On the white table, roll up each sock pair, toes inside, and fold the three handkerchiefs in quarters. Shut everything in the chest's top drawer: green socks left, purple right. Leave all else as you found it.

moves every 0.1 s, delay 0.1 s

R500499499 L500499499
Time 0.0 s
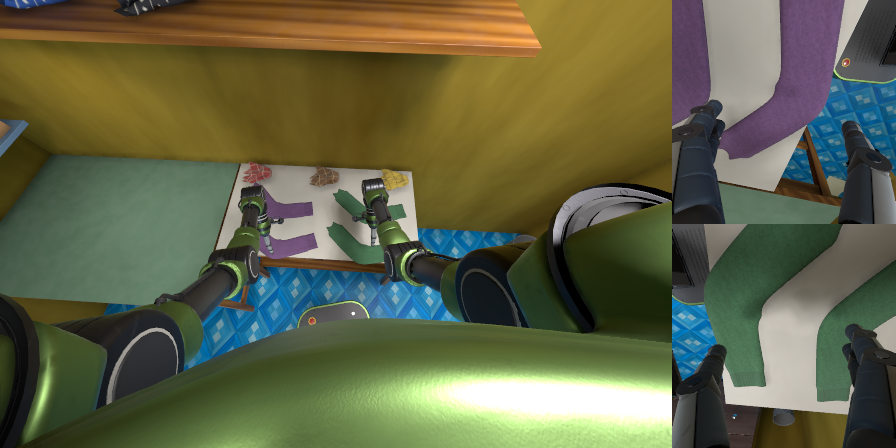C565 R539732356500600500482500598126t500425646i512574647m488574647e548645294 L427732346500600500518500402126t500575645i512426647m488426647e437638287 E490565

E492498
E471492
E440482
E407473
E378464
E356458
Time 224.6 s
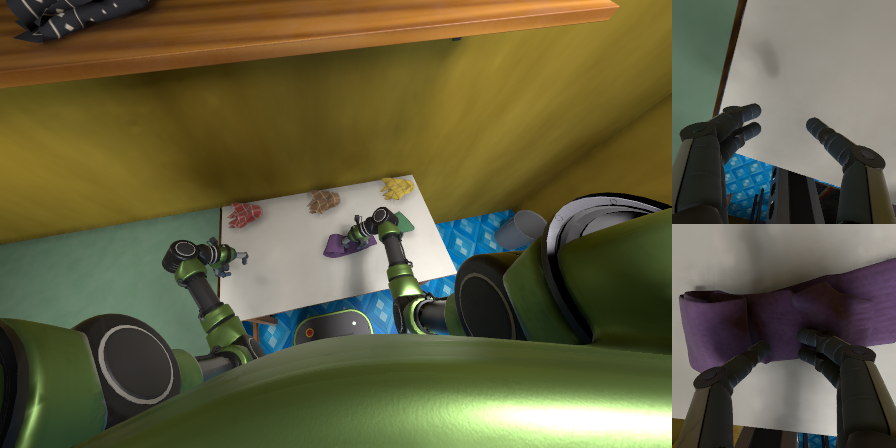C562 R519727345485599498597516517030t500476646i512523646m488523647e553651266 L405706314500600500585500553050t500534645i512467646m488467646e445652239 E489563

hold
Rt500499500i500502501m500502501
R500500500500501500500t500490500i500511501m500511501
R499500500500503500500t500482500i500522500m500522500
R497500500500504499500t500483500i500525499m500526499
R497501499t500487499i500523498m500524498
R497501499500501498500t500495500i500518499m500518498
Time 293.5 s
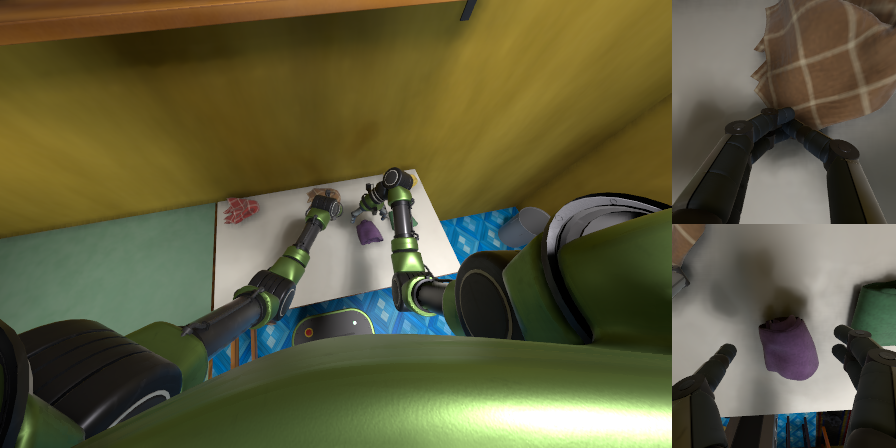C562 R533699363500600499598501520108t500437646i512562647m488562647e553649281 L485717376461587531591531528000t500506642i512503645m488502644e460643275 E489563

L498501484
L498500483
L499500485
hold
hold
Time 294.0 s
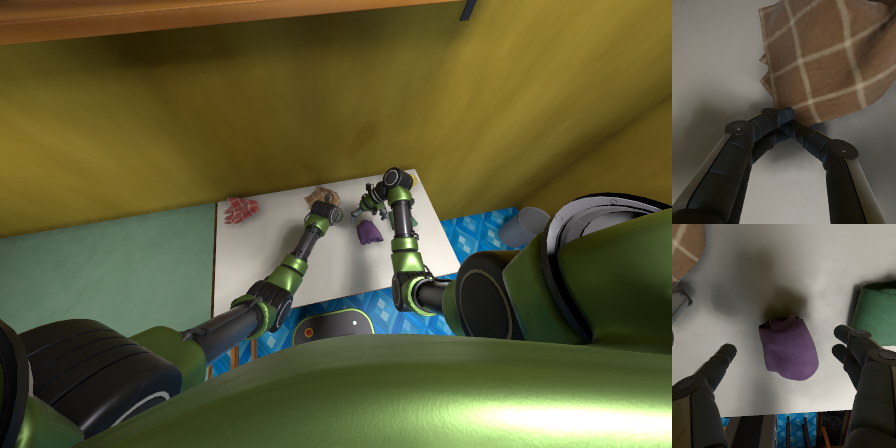C562 R533699363500600499598501520108t500437646i512562647m488562647e553649281 L485717371461587531591531528000t500505642i512503645m488502644e458645270 E489563

hold
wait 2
L499494499t500486492i500513492m500511494
L499489499t500495497i500502497m500500498
L496481503499500498500t500510502i500484501m500486502
L491477507499499497500t500518503i500478502m500481502
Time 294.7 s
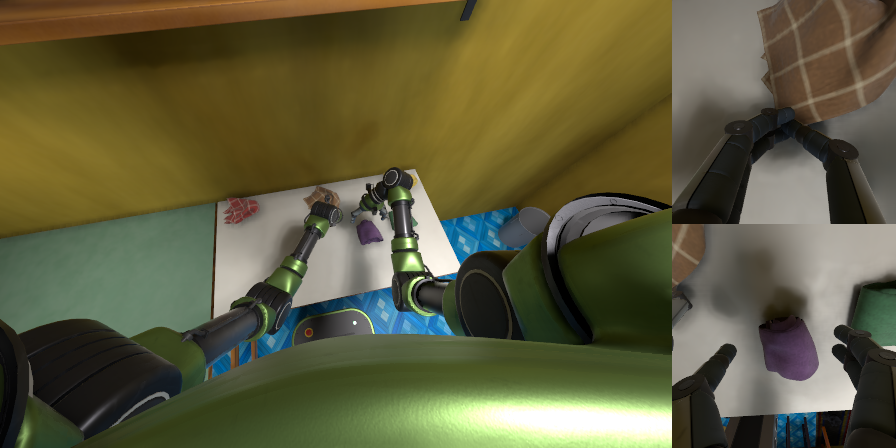C562 R533699363500600499598501520108t500437646i512562647m488562647e553649281 L485715370461587531591531527000t500506642i512501644m488500644e458645269 E489563

L483478515498499496500i500482502
L476483522498499496500t500511502i500485502m500485502
L472489527498499496500m500491501
L469493529498499496500i500495500
L469495530499499496500
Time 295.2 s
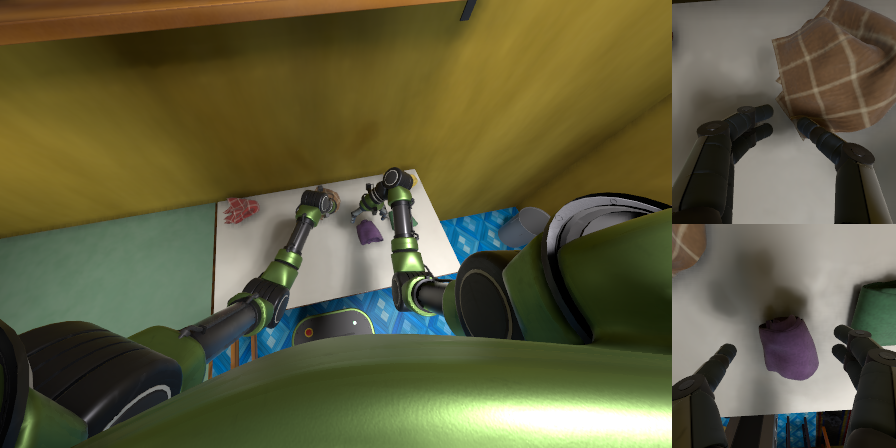C562 R533699363500600499598501520108t500437646i512562647m488562647e553649281 L476708379466590528592527528029t500524645i512478647m488478647e456643275 E489563

L469497529499500496500
L470499530499500496500
L470502530498500496500
L472504529498499496500
L474506528498499496500
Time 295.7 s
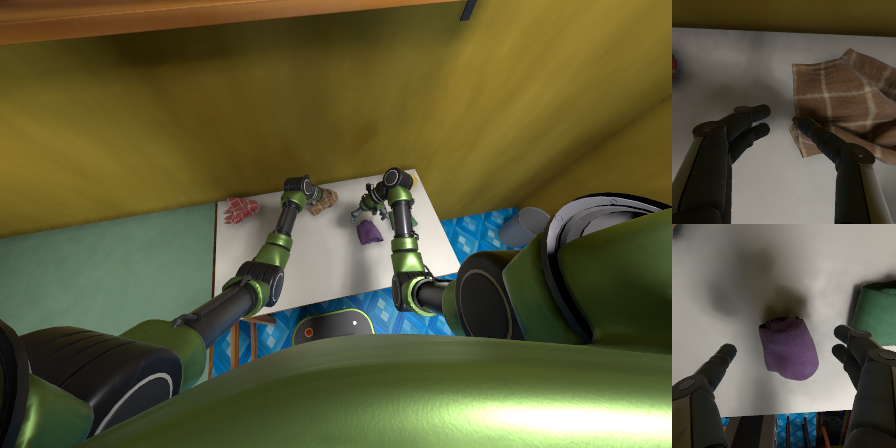C562 R533699363500600499598501520108t500437646i512562647m488562647e553649281 L464709391471592526594522528030t500524645i512477646m488477647e452637287 E489563

L479506523
L484505517499500497500
L490503509
hold
hold
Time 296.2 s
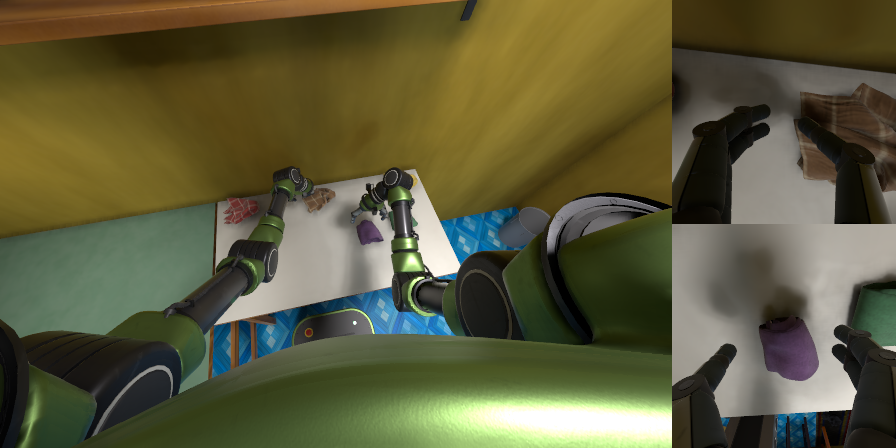C562 R533699363500600499598501520108t500437646i512562647m488562647e553649280 L458711398474594524594519528030t500524645i512477646m488477647e450631296 E489563

hold
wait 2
L500498499
L499496502503499502500
L497495505507498505500
L497496509511497507500
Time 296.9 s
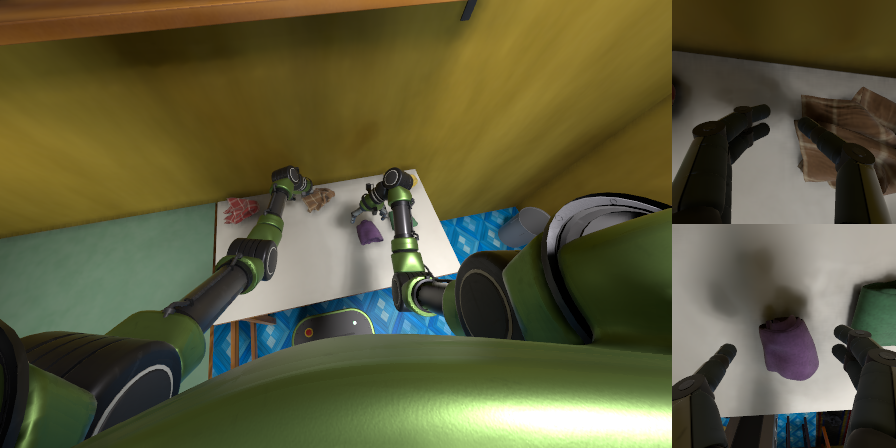C562 R533699363500600499598501520108t500437646i512562647m488562647e553649280 L458710399472592526594520529030t500524645i512477646m488477647e450632296 E489563

L497499510513497508500
L498504511511497507500
L498510508508498505500
L500513505506498504500
L500513502
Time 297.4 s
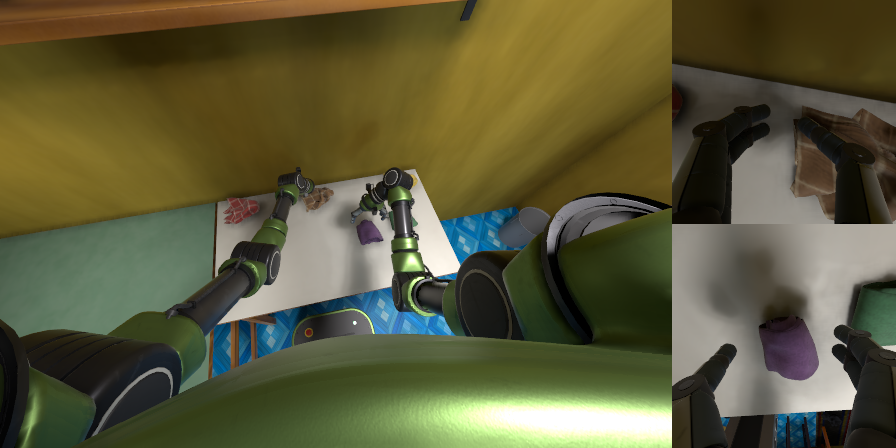C562 R533699363500600499598501520108t500437646i512562647m488562647e553649281 L457712403463585537590524535030t500524645i512477646m488477647e452632295 E489563

L500509501
hold
hold
hold
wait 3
L500500499
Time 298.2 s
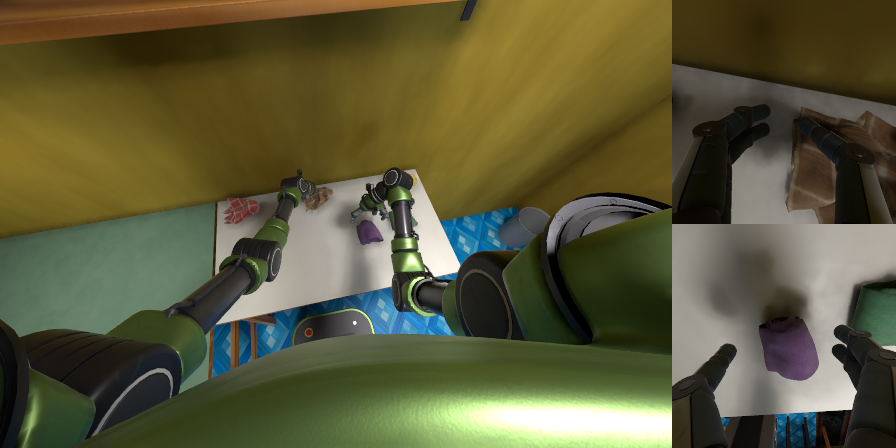C562 R533699363500600499598501520108t500437646i512562647m488562647e553649280 L457715404462584538590524536030t500524645i512477646m488477647e452631296 E489563

L500501499
L500502499
L500502498
L500502498
L500502498
L500502499
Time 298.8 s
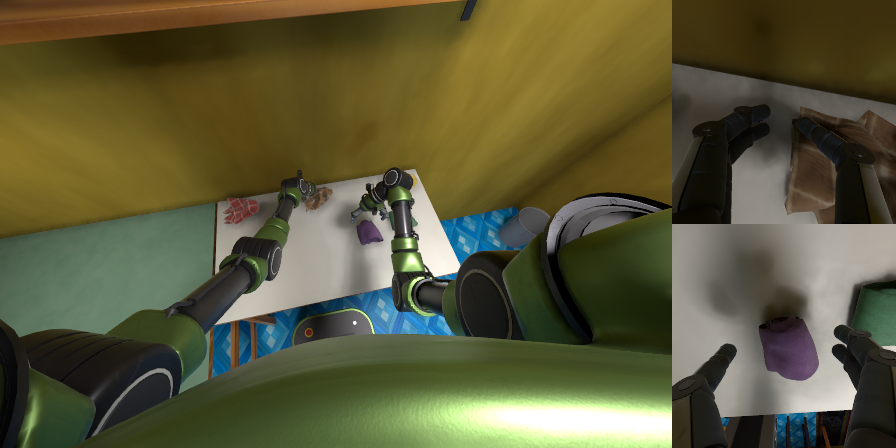C562 R533699363500600499598501520108t500437646i512562647m488562647e553649280 L457716404462584538590524536030t500524645i512477646m488477647e452631297 E489563

hold
L500499499
L499499498
Lt500502501
hold
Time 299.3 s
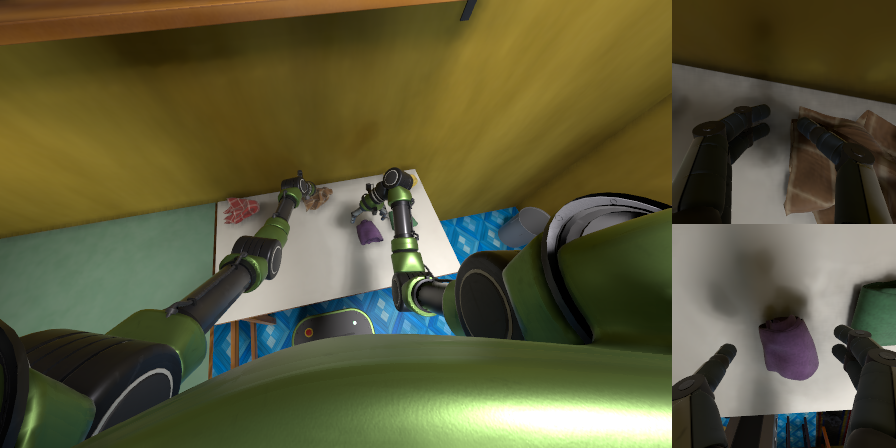C562 R533699363500600499598501520108t500437646i512562647m488562647e553649281 L457716404462584538590524536029t500523645i512477646m488477647e452631297 E489563

hold
hold
hold
L497500496t500502500
L493500493
L489500489
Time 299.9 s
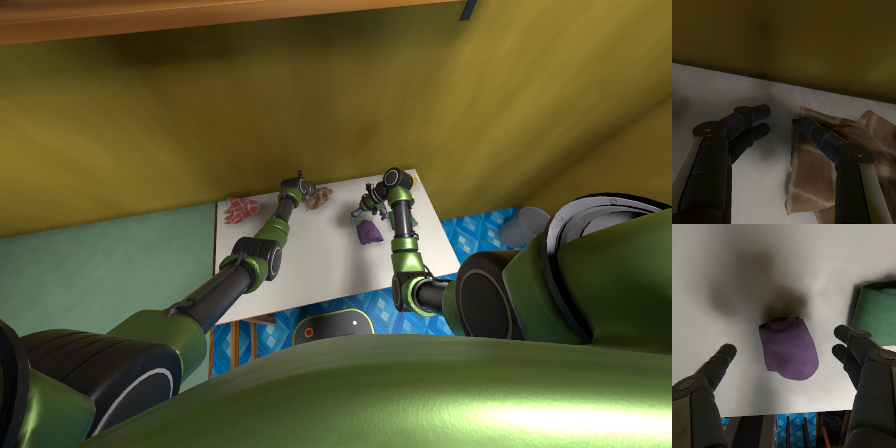C562 R533699363500600499598501520108t500437646i512562647m488562647e553649280 L456716403462584538590524537031t500525646i512477646m488477647e452631296 E489563

L486501486
L485501486t500499500
L485501486
L485501486
L485501486500500501500t500498500
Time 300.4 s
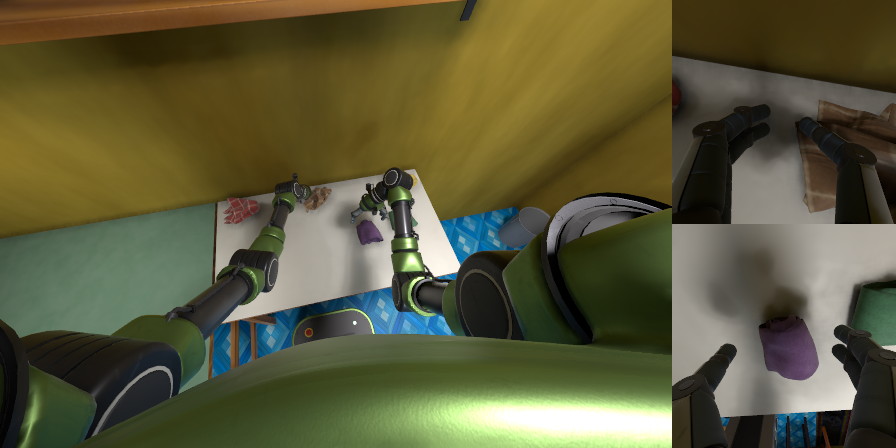C562 R533699363500600499598501520108t500437646i512562647m488562647e553649281 L451716398462584538590524537032t500526646i512477646m488477647e449636289 E489563

L485501485
L485501485
L485501485
L485501486t500499500
L485501486
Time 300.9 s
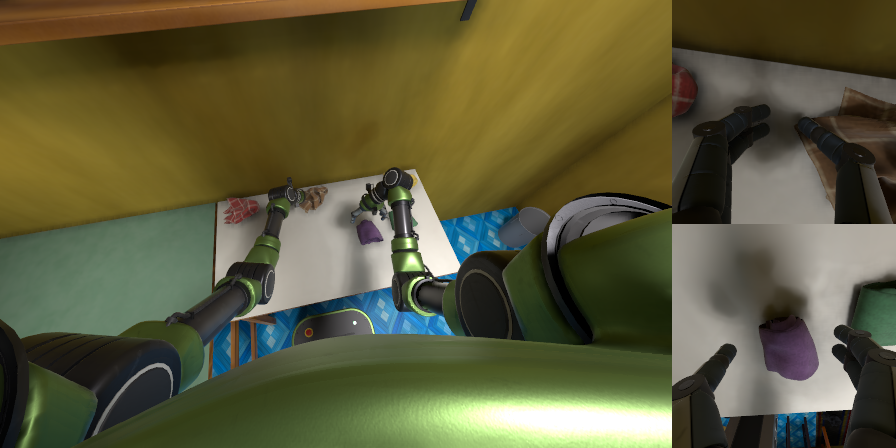C562 R533699363500600499598501520108t500437646i512562647m488562647e553649281 L445716393462584539590524537030t500524645i512477646m488477647e447641282 E489563

L486501486
L486501486
L485501486
L488501488
L492501492
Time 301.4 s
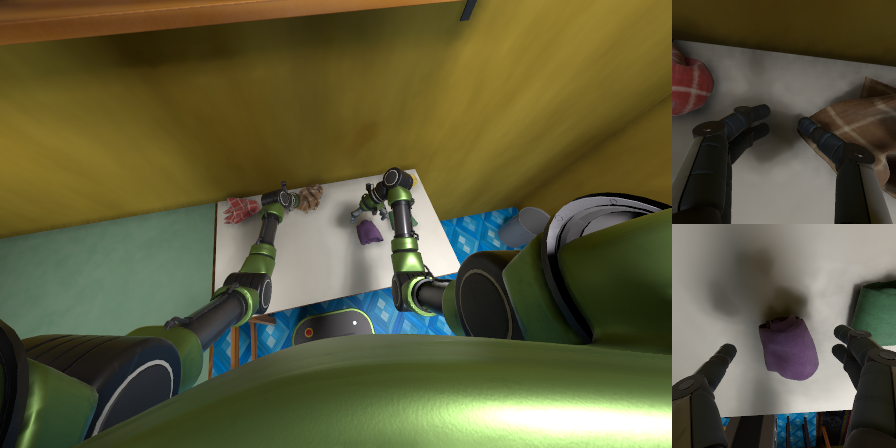C562 R533699363500600499598501520108t500437646i512562647m488562647e553649281 L440716389462584539590524537030t500524645i512477646m488477647e445643277 E489563

hold
hold
hold
L499496498500500500500
L499492497
L499486497
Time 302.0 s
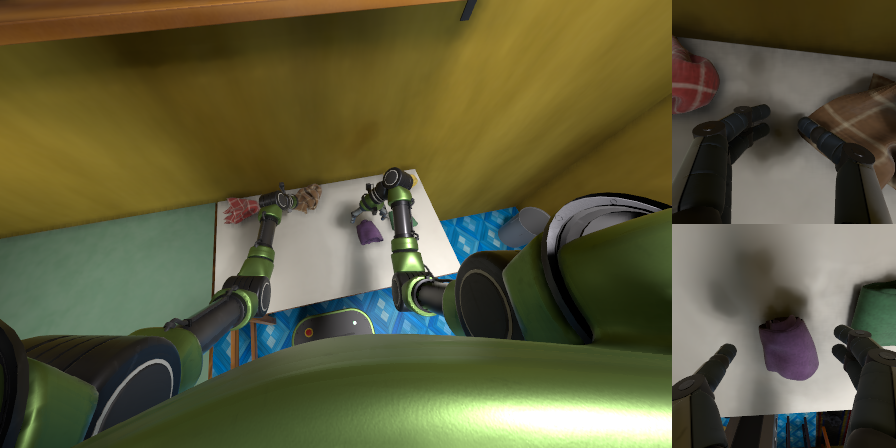C562 R533699363500600499598501520108t500437646i512562647m488562647e553649281 L440715388462584539590524537030t500524645i512477646m488477647e445644275 E489563

L500482496499500499500
L500480494498500495500
L499480492497499491500
L499481489496499488500
L498483488495499488500
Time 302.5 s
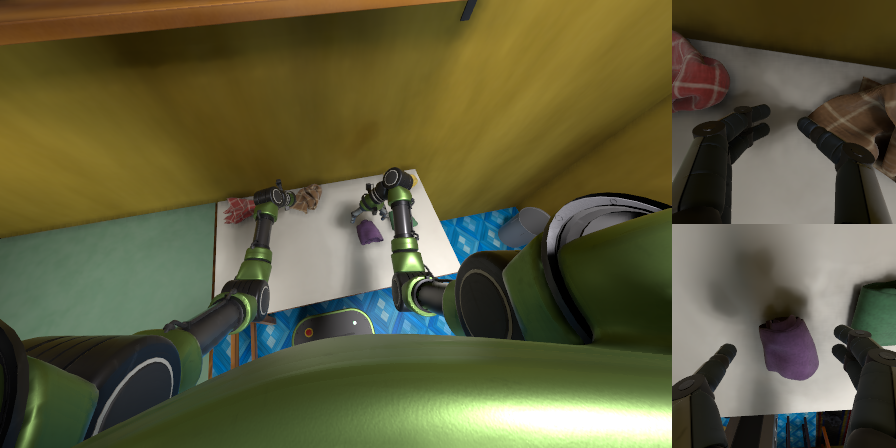C562 R533699363500600499598501520108t500437646i512562647m488562647e553649281 L440708386468588536591518537030t500524645i512477646m488477647e444645273 E489563

L498486487496499489500
L498488489497499491500
L499492491498499494500
hold
hold
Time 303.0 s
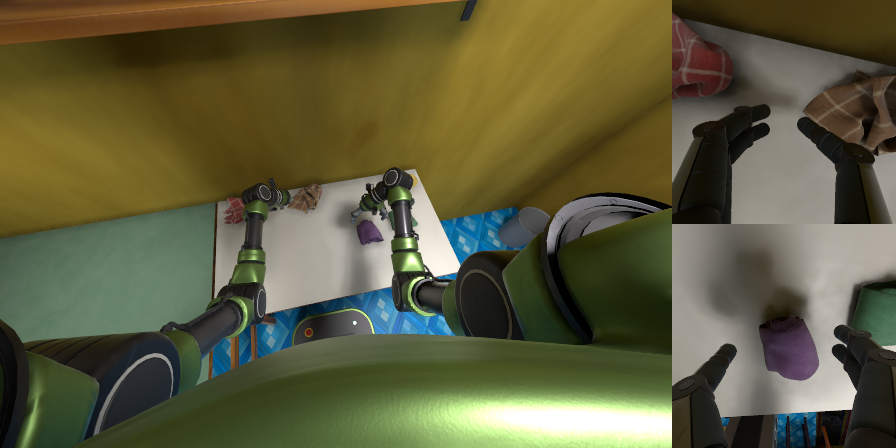C562 R533699363500600499598500520108t500437646i512562647m488562647e553649281 L439704382478592532592509537030t500524645i512477646m488477647e442646271 E489563

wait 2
R495496499500502500500t500508500i500492500m500492500 L498496499500500499500
R489493500501503501500t500512500i500489500m500489500 L496491498500500498500
R479488501501506501500t500512500i500489500m500489500 L492483496501500497500
R471484502502509502500t500512500i500489500m500489500 L489477494501500496500
R465481503502511502500t500512500i500488500m500488500 L486473493501500495500
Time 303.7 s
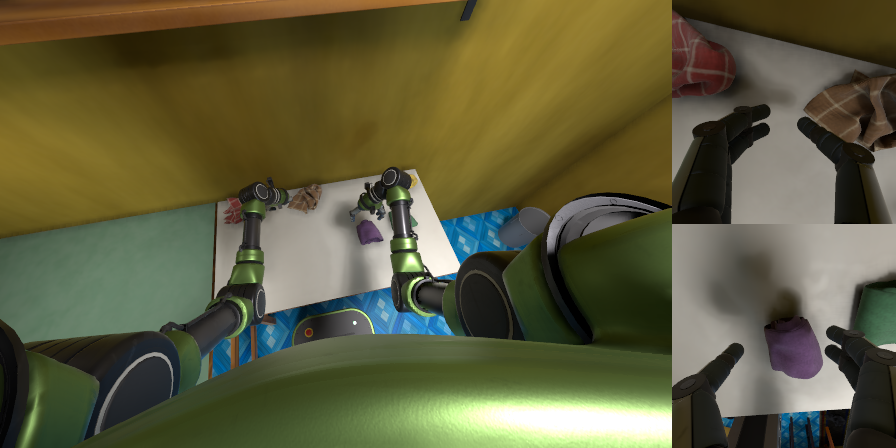C562 R528696364499600500599501514082t500450646i512550647m488549647e552649280 L438700381481593532593506537030t500524645i512477646m488477647e441646270 E489563

R461480504502512503500t500512500i500488500m500488500 L485471493501500494500
R459482505502513503500t500512500i500488500m500488500 L484472493501500493500
R457484506502514503500t500512500i500488500m500488500 L484473494501500493500
R457487507503514503500t500512500i500488500m500488500 L484475494501500493500
R456490508503514503500t500503499i500498499m500498499 L485477494501500493500
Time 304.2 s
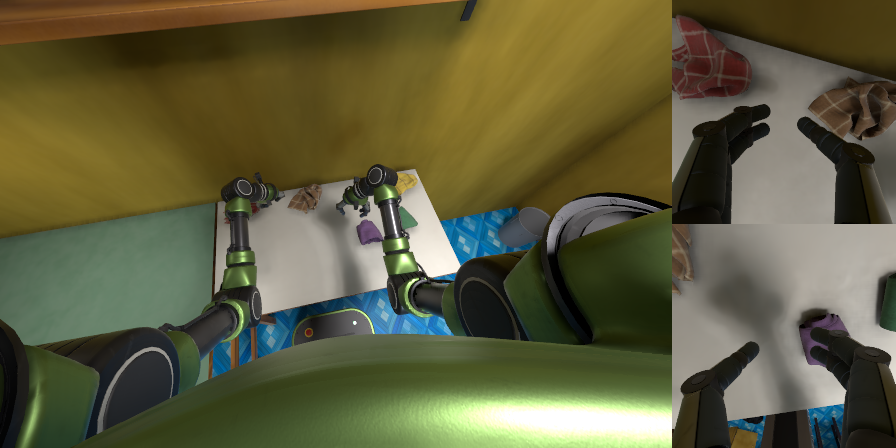C562 R513689366496600503600504498049t500467646i512533647m488533647e549649280 L432690379489594533593498537030t500524645i512477646m488477647e439646269 E489563

R456493509503513503500t500511497i500491498m500491498 L485481494501500493500
R455496509503513503500t500501500i500498500m500498500 L486484494501500494500
R456499511503513503500t500509498i500493499m500493499 L486486494501501495500
R456501512503512503500t500499501i500499501m500499501 L486487494501501495500
R457502513503512502500t500504499i500496499m500496499 L487488495500500495500
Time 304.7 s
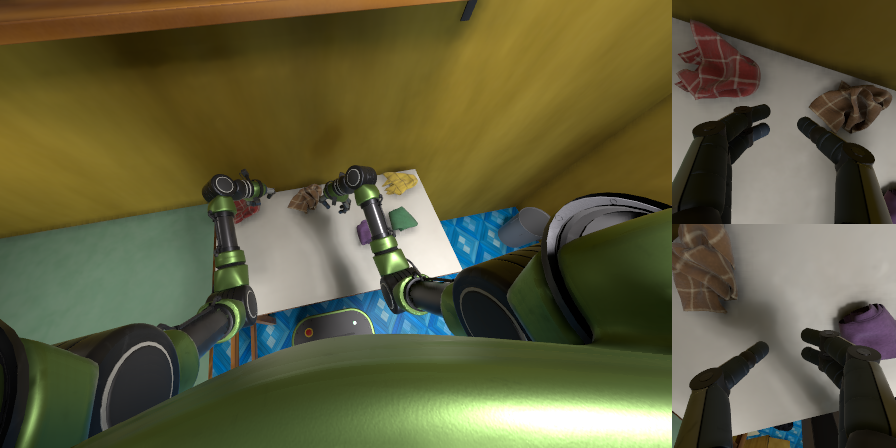C562 R496688370494600508598508480031t500477644i512525646m488525646e545648283 L427683377497594535592489537030t500524645i512477646m488477647e436646268 E489563

R457504514503511502500t500497502i500500501m500500501 L487489495500500495500
R457505515503511502500t500497501 L488491495500500496500
R458507515503511502500t500497501 L489492495500500496500
R460508515503511502500 L490494495501500496500
R463509515503510502500 L490495496501500496500
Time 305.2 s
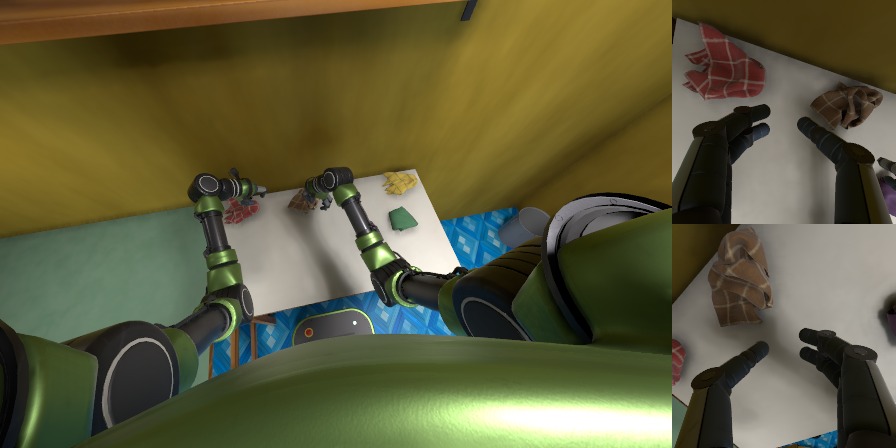C562 R478690376493599512593511465033t500474645i512525647m488525647e538646288 L422680375503594535592483536030t500524645i512477646m488477647e434646269 E489563

R470508513503508502500 L492497497
R478507509502506502500 L494498497500500498500
R487504505
R494502502501502501500
L501499499
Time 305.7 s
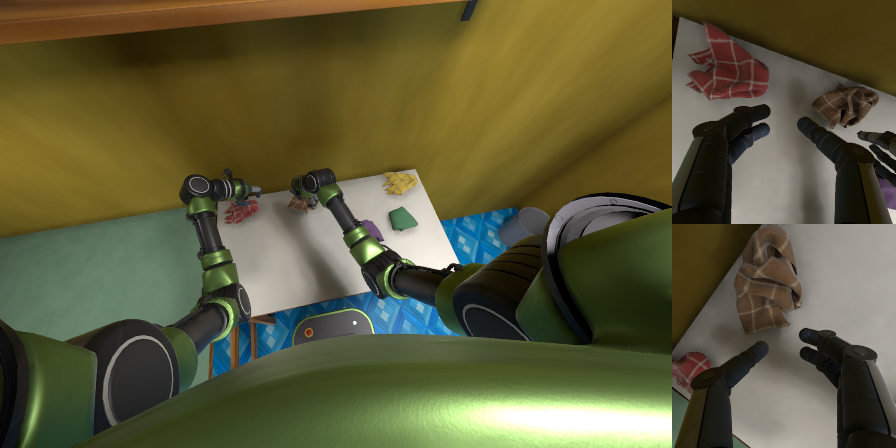C562 R468693381492599515589513457034t500474645i512525647m488525647e534644291 L419679374507593536591480536030t500524645i512477646m488477647e433645269 E489563

hold
hold
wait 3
R502499500 L502499499
hold
hold
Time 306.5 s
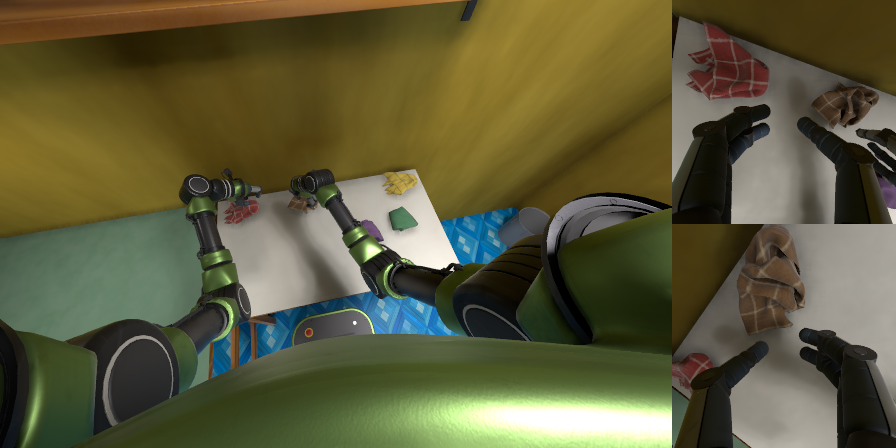C562 R468693381492598516589514456034t500474645i512525647m488525647e534644291 L419679374507593536591480536030t500524645i512477646m488477647e433645269 E489563

R501499499
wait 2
R501501499 L501501499
R501508499e499508502 L501508499e499508502
R501517499e499517502 L501517499e499517502
R501526499e499525502 L501526499e499525501
R500528500e499527502 L501528499e499527501
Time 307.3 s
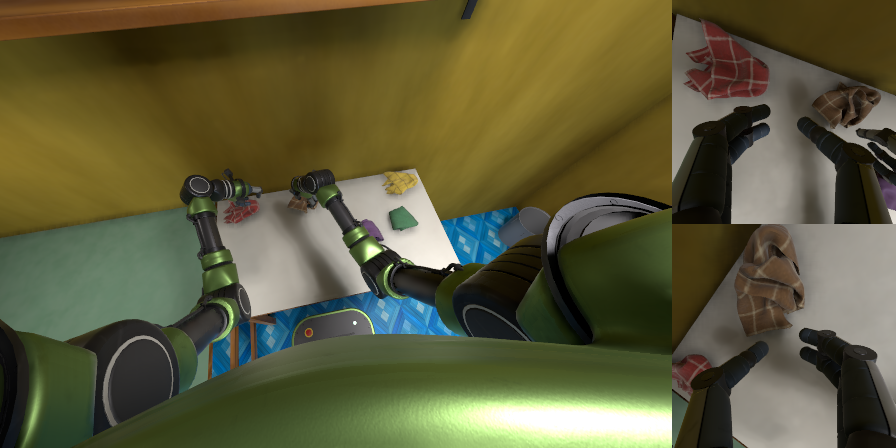C562 R468694381492598516589514456034t500474645i512525647m488525647e534645291 L419679374507593536591480536030t500524645i512477646m488477647e433647269 E489563

R500525500e499527502 L501526500e499527502
R500517499e499521502 L501517499e499521502
hold
hold
hold
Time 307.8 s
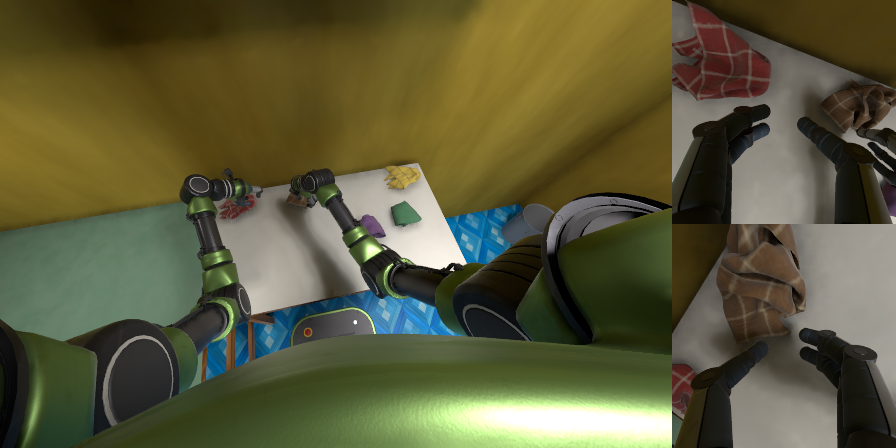C562 R468693381492598515589514456034t500474645i512525647m488525647e534644291 L420679374507593536591480536030t500524645i512477646m488477647e433646269 E489563

hold
hold
R499504500498496498500
R496509501496492497500t500504499i500496499m500496499
R494514502493487495500t500503500i500497500m500497500
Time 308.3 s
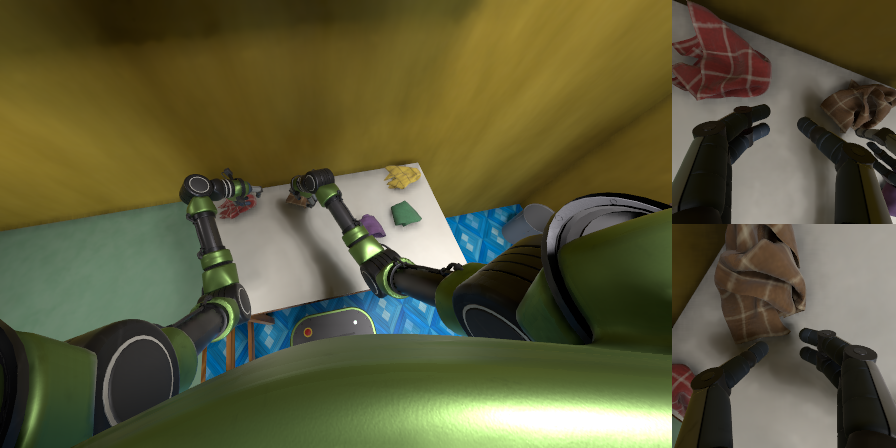C562 R467694381493599514591512459032t500475645i512524647m488524647e533643293 L420679374507593536591480536030t500524645i512477646m488477647e433645269 E489563

R493517502492485494500t500505499i500496499m500496499
R494517502492485495500t500500501i500499500m500499500
R496518501493487496500
R498517501494490497500
R499515501496492497500
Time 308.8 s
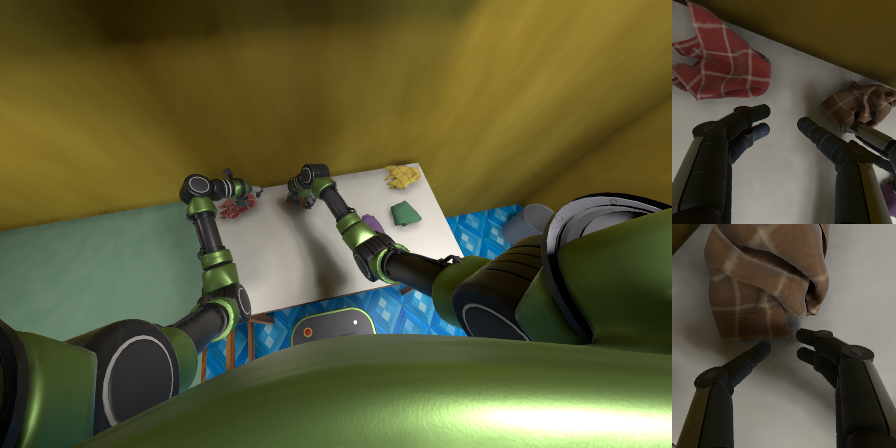C562 R465701382499600503597502476028t500477646i512522646m488521646e528637302 L420679374507593536591480536030t500524645i512477646m488477647e433645269 E489563

R499510500
hold
R500502499499499500500
R501500499
hold
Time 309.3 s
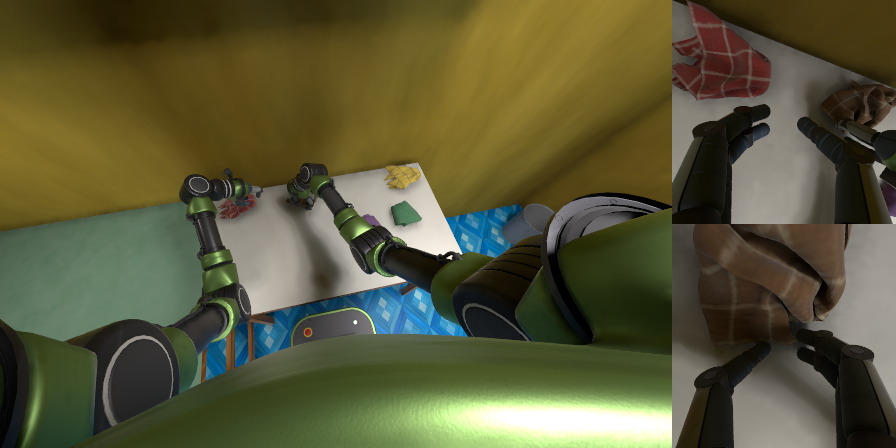C562 R465704382500600500598500480028t500476646i512522646m488521646e526635305 L420679374507593536591480536030t500524645i512477646m488477647e433646269 E489563

hold
hold
R500501499
hold
R500502499
R501502499
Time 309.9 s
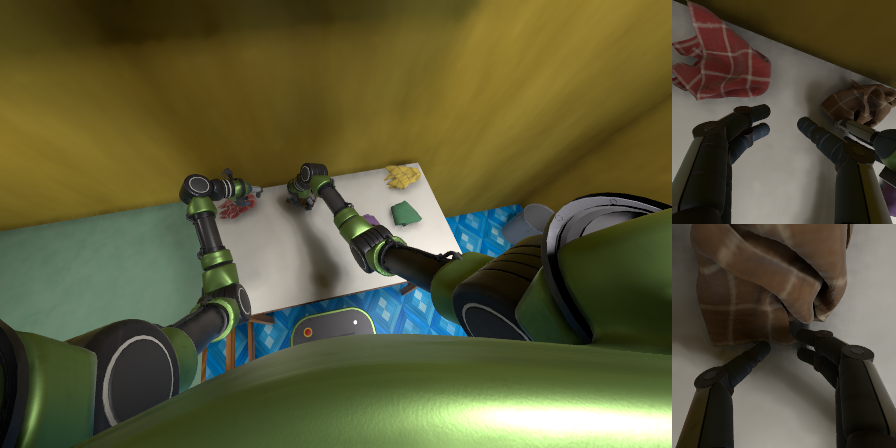C562 R465705382500600500598500480028t500476646i512522646m488521646e526635305 L420679374507593536591480536030t500524645i512477646m488477647e433646269 E489563

R501503499
hold
R501502499
R501502499
R501503499
R501499499
hold
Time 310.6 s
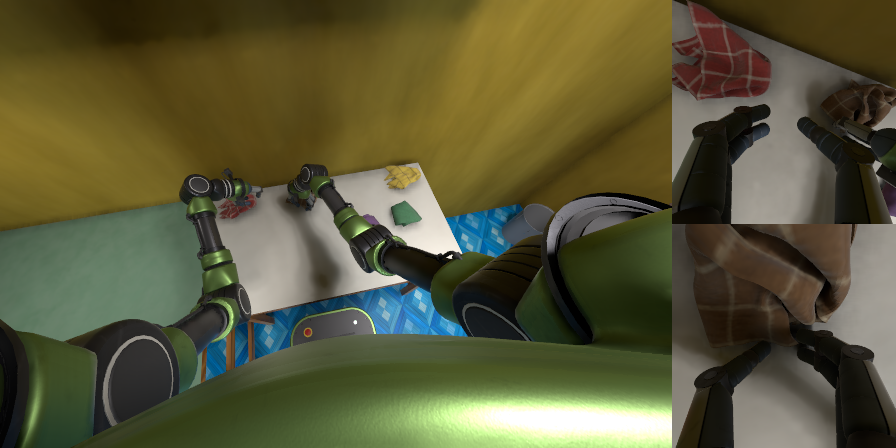C562 R465706382500600500598500480027t500477646i512522646m488521646e526635306 L420679374507593536591480536030t500524645i512477646m488477647e433646269 E489563

hold
Rt500500499
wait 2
Rt500502500i500498500m500498500
Rt500504500i500496500m500496500
Ri500496500
Rt500504500i500496500m500496500
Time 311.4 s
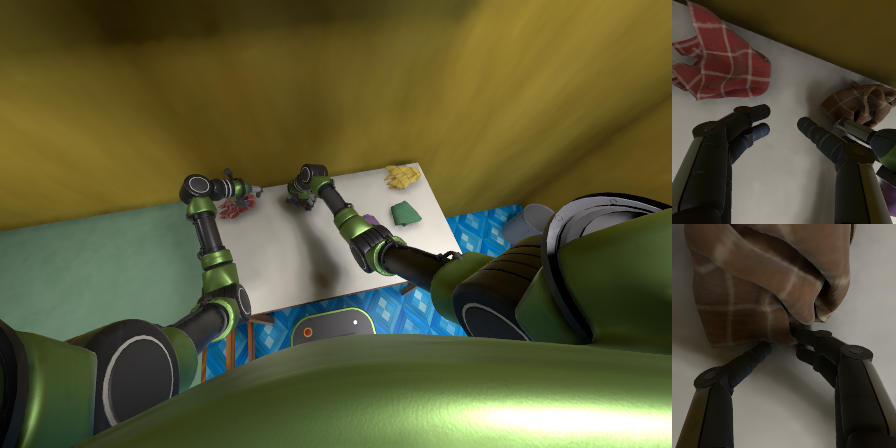C562 R465706382500600500598500480022t500480645i512519646m488519646e526635305 L420679374507593536591480536030t500524645i512477646m488477647e433646269 E489563

Rt500504500i500496500m500496500
Ri500496500m500496500
Rt500504500i500496500m500496500
R501501499i500496500m500496500
R501502499t500504500i500496500m500496500
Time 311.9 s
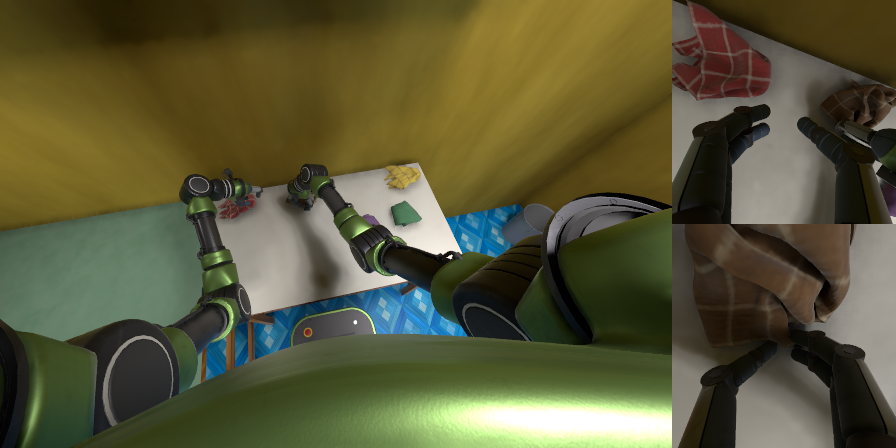C562 R465706382500600500598500480012t500485645i512514646m488514646e526635305 L420679374507593536591480536030t500524645i512477646m488477647e433646269 E489563

R501503499t500504500i500496500m500496500
R501504499i500496500m500496500
Rt500504500i500495500m500496500
R502503499t500504500i500495500m500496500
Rt500504500m500495500
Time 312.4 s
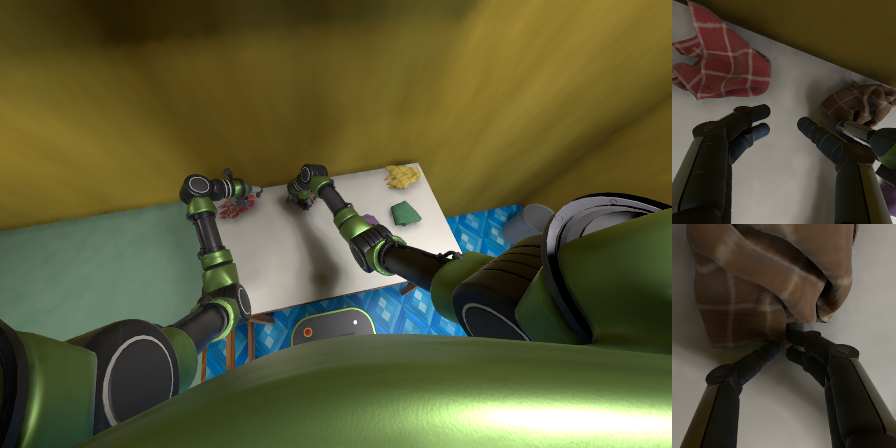C562 R464706382500600500598500480004t500488645i512511647m488508646e526635306 L420679374507593536591480536030t500524645i512477646m488477647e433646269 E489563

R502503499500500500500t500505500i500494500m500495500
R501502499t500505500i500494500m500495500
Rt500505500i500494499m500495500
Rt500505500i500493499
Rt500506500i500492499
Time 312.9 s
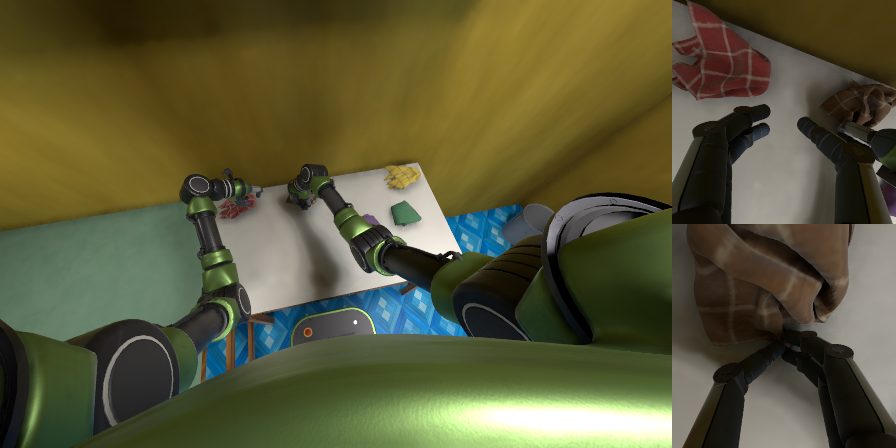C562 R465705382500600500598500480000t500493646i512507648m488503648e526635306 L419679374507593536591480536030t500524645i512477646m488477647e432645269 E489563

R501502499t500504498i500496498m500496498
Rt500514493i500487494m500488494
Rt500522487i500480490m500482490
Rt500526484i500477488m500479488
R501501499m500480489
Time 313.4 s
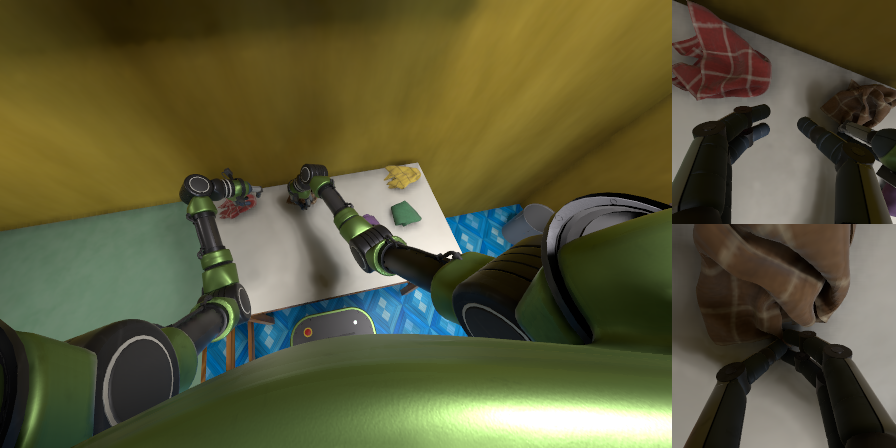C562 R465705382500600500598500480000t500496645i512507648m488501647e526635306 L420679374507593536591480536030t500524645i512477646m488477647e433645269 E489563

Rt500524485
hold
R501502499
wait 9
R501495499
R501489499
R501478499501500501500
R501468498503500501500t500523486
